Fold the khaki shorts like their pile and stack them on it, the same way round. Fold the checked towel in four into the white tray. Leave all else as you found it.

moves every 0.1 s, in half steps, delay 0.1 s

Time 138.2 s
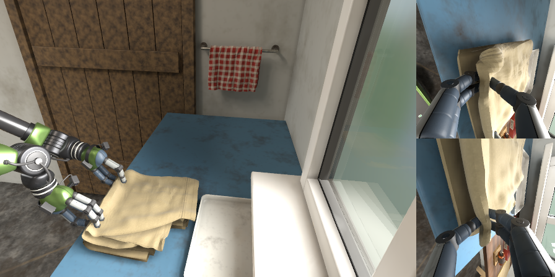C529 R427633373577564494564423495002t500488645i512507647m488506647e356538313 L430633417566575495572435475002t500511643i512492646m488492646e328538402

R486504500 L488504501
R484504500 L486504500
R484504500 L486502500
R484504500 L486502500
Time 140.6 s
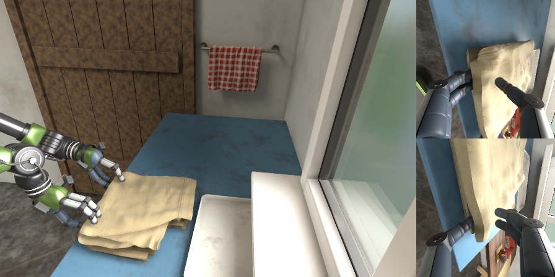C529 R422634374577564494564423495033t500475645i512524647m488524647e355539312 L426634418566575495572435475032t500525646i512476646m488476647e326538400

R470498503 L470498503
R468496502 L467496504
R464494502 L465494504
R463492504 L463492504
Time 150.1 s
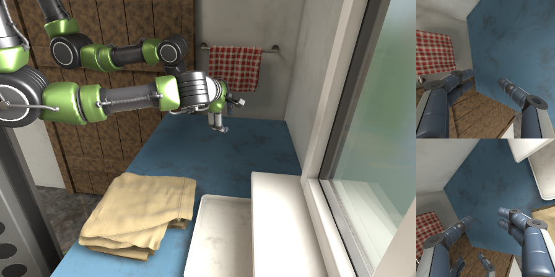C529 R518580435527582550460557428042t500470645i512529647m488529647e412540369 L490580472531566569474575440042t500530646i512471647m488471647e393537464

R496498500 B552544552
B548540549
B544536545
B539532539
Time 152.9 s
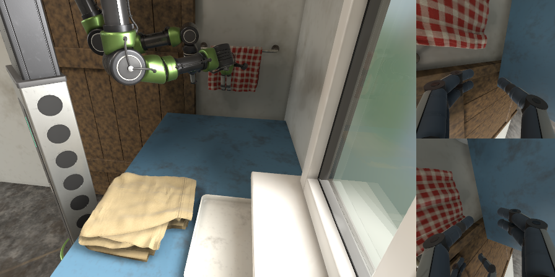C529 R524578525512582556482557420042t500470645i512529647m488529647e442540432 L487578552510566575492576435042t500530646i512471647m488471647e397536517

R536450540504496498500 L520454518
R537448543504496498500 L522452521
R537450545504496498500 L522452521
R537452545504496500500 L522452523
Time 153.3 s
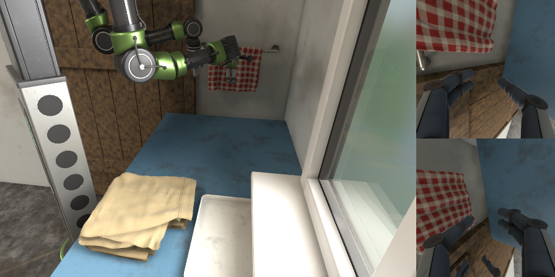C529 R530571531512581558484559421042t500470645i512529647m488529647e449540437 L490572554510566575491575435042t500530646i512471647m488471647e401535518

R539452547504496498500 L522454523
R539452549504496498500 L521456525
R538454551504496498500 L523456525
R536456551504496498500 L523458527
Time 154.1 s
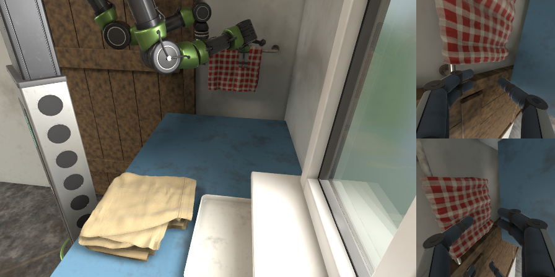C529 R543557547509578562489563423042t500470645i512529647m488529647e466536449 L498558563510566575492575435042t500530646i512471647m488471647e411530521

R536464554 L523464531
R536464554502498500500 L522466533498500502500
R536466556 L522466535496500502500
R536466558 L522466537
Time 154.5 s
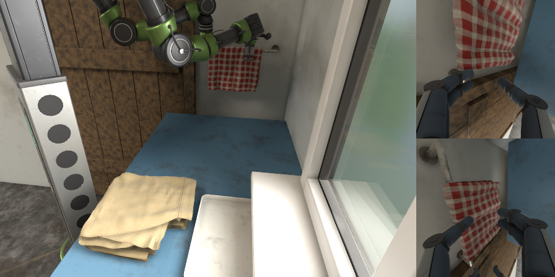C529 R549551556508577563490564424042t500470645i512529647m488529647e474532456 L502552567509566574492575434042t500530646i512471647m488471647e417527524

R533468560 L522466539496500500500
R531470560 L522468539496500500500
R530474554 L518474536496500500500
R525478545 L514478532496500500500
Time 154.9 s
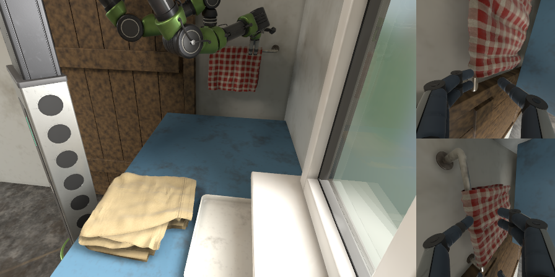C529 R555546566507577564490564424042t500470645i512529647m488529647e481526463 L506547573509568573491573432042t500530646i512471647m488471647e422524527

R516484534 L512484521
R509488523 L506488515
R505492513
hold
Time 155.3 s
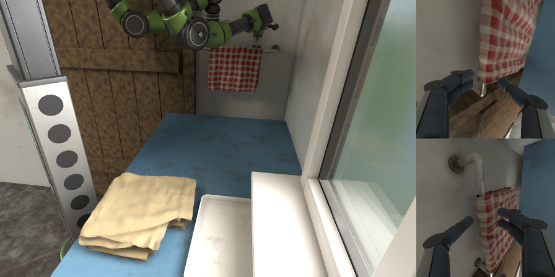C529 R559544572507577564490564424042t500470645i512529647m488529647e486522468 L509545578509570571491572431042t500530646i512471647m488471647e425521530

L498496500
hold
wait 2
R498500502498500500500 L496500502498502500500
R498500504496500500500 L496500504496502498500
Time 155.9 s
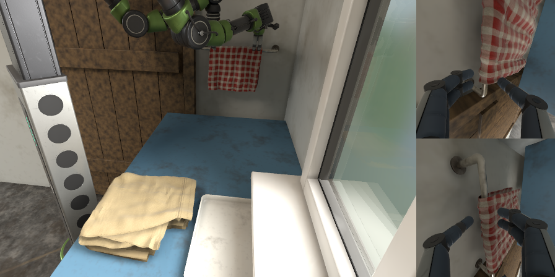C529 R559543573508577564490564424042t500470645i512529647m488529647e486521469 L509544578509570571491572431042t500530646i512471647m488471647e426520530

R497502508492500499500 L493500507493502495500
R497502510490500501500 L495502509489504493500
R498504514486500502500 L494502513485504490500
R498506514484500502500 L494504515485506490500
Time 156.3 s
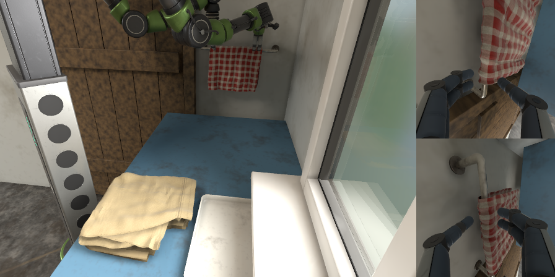C529 R559544574508579561490562422042t500470645i512529647m488529647e487520470 L509545579511572569492570429042t500530646i512471647m488471647e425521531

R498508516484500502500 L494506515483504490500
R498508514484500502500 L494508515483504490500
R498510514484500502500 L494508513483504490500
R499508512486500500500 L496508514485506490500
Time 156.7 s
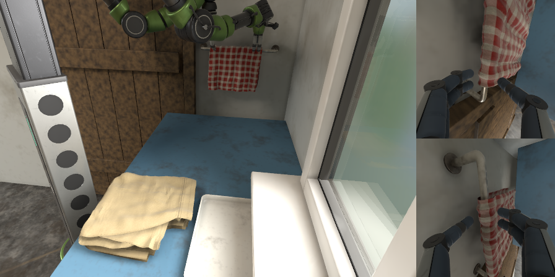C529 R560546576506584554489554417042t500470645i512529647m488529647e489517474 L509546581517577562494563423042t500530646i512471647m488471647e423522534

R499512510488500501500 L496510514483506492500
R499510510490500501500 L498510514483504494500
R499512510490500501500 L500512514482504496500
R499512510490500501500 L502512514482502498500
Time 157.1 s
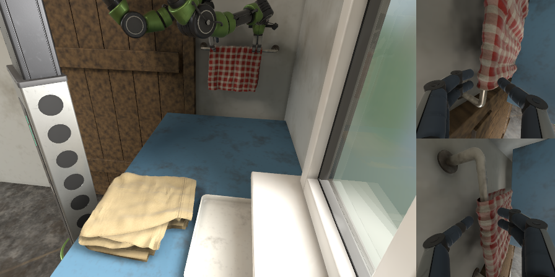C529 R560548578506588548489548413042t500470645i512529647m488529647e491513477 L509548583522581554494556418042t500530646i512471647m488471647e422522537

R499512510490500501500 L502516514482502498500
R497514508490500501500 L503514512482502498500
R497510506492500501500 L503512510486502498500
R498506502 L501508506490502499500
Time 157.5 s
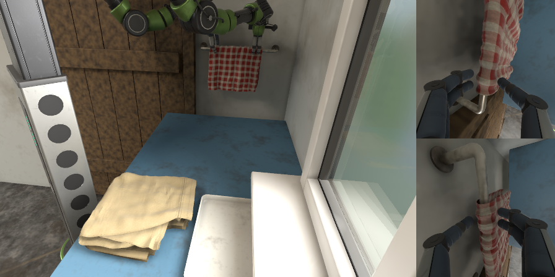C529 R560550580505590543489543410042t500470645i512529647m488529647e492511480 L509550586524586545494548413042t500530646i512471647m488471647e422520540

R498504500
hold
hold
hold
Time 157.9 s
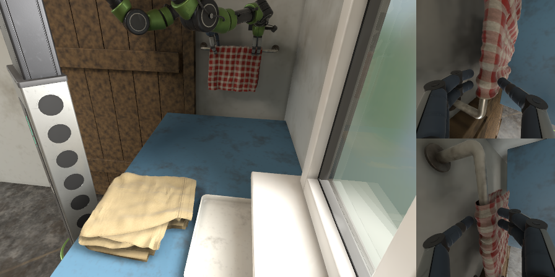C529 R560552580505591541489541409042t500470645i512529647m488529647e493509481 L510552586525588541493544411042t500530646i512471647m488471647e423520542

Rt500504500i500496500m500495500 Lt500495500i500504500m500504500
Rt500505500i500495500 Li500505500m500505500
Rt500505500i500495500m500494500 Lt500495500i500505500m500505500
Rt500505500i500495500m500494500 Lt500495500i500505500m500505500
Rt500505500i500495500m500494500 Lt500495500i500505500m500505500
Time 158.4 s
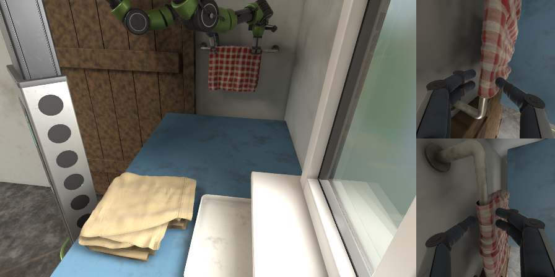C529 R560552580505591541489541410034t500474645i512525647m488524647e493509481 L510552586525588541493544411033t500526646i512475647m488475647e423519542

Rt500505500i500495500m500494500 Lt500495500i500505500m500505500
Rt500505500i500495500m500494500 Lt500495500i500505500m500505500
Rt500505500i500495500m500494500 Lt500495500i500505500m500505500
Rt500505500i500495500m500494500 Lt500495500i500505500m500505500
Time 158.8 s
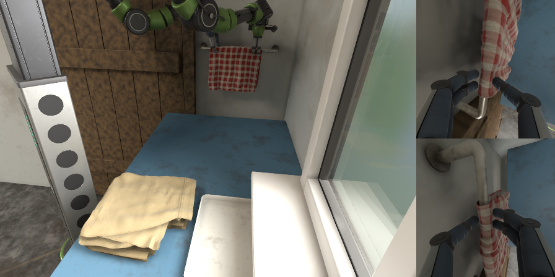C529 R560552580505591541489541410022t500480645i512519647m488517647e493509481 L510552586524588541493544411022t500520646i512481647m488481647e423519542

Rt500505500i500495500m500494499 Lt500494500i500505500m500505500
Rt500505500i500495500m500493499 Lt500494500i500505500m500506500
Rt500504500i500494500m500495499 Lt500498499i500505500m500507499
Rt500501499i500493499m500497499 Li500506500m500508499
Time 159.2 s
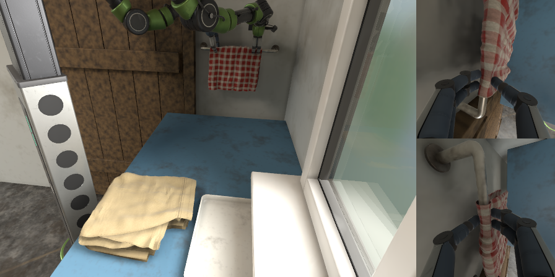C529 R560551580505591541489541410016t500483647i512516648m488516648e493509481 L510551586525588541493544411016t500517647i512485647m488483648e423519542

Ri500492499 Li500507499m500503498
Rt500506498i500495498m500494498 Li500508499
Rt500510497i500493497m500491497 Lt500496498i500505498m500505498
Rt500513496i500490496m500489496 Lt500492497i500507497m500508498
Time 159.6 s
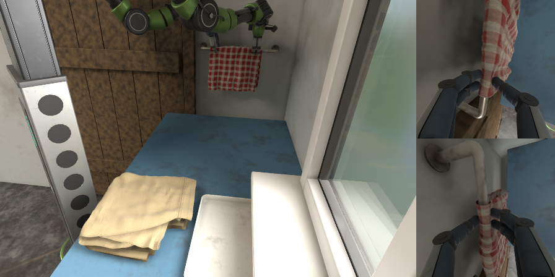C529 R560552580505591541489541409016t500482646i512515648m488515648e493509481 L510551586525588542493544411017t500519646i512486648m488484647e423519542

Lt500489496i500509496m500510497
Lt500488496i500510496m500511497
hold
hold
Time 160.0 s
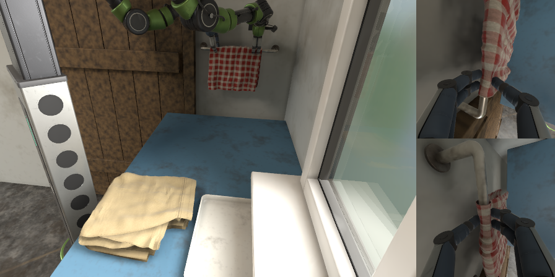C529 R560552580505591541489541409015t500483646i512515648m488515648e493509481 L510551586525588542493544411016t500518646i512486648m488485648e423519542

R496496500 Lm500511496
L498498498
R496494498 L498496498
R496494498502500498500 L498494496502500498500
R496492498
R496492496 L496494496
R496490496502500500500 L496492496502500500500
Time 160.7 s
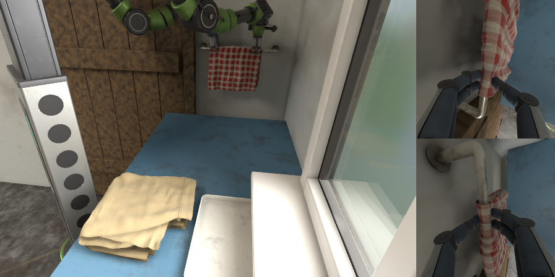C529 R560551580505591541489541410015t500484646i512516648m488516648e492510480 L510551586525587542493545411015t500518646i512486648m488484648e423520541

L496492496502500500500
R496494498504500500500
R496494498 L496496498502500500500
R498496498t500508497i500492497m500490497 L496500500502500500500
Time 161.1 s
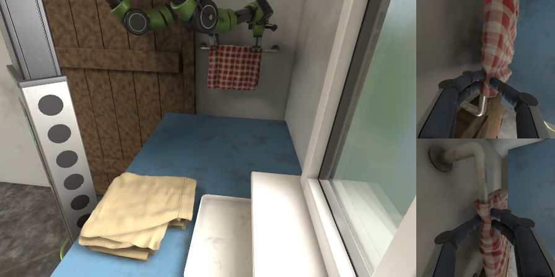C529 R560550579505591542489542410013t500486646i512515648m488515648e492510480 L510550585525587543493546411009t500514644i512490646m488485648e423520541

R498498500t500504499i500494498m500493498 L498500500502500500500t500498500i500503499m500508498
R498500502502500500500t500502499m500495498 L498502500t500498500i500503499m500507498
R498500502t500503499i500496498m500495498 L498502500502498500500t500497499i500504499m500507498
R498500500t500504499i500495498m500494498 L498500498m500507498
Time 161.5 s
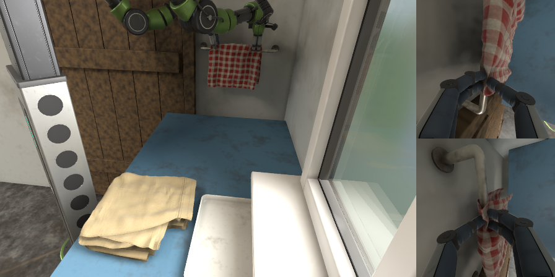C529 R560549579505590543489544411003t500491644i512511646m488510646e492511479 L510549585525586544493547412002t500510644i512493645m488489646e423520541

R498498500502500498500t500504499i500494498m500494498 Lt500496499m500507498
R498496500 L496498498502500500500i500504498
R496496500m500494498 L496498498i500505498m500507498
R496496500502500500500 L496498498502500498500
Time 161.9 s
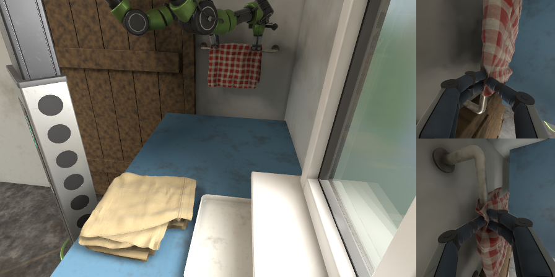C529 R560549579506589544489545411000t500493643i512509646m488509646e492512479 L510549585525586545494548412000t500509644i512493646m488490646e423520540

R496496500t500503499 L496498498502500498500t500496498
R496496498504500500500 L496498498
R496496498 L496496498502500500500m500506498
R496496498i500496499 L496496498502500500500
